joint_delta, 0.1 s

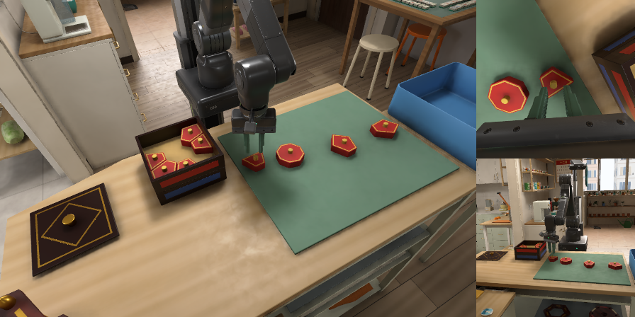R joints 3 40 88 0 52 26, 546 -95 78, 0 0 -100, -48 -87 0, 25. Torso joints 473. Base. Camera 1037 -361 616, -64 28 -72, 45 89 -6

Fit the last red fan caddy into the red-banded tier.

R496505497499500495500 B500500500
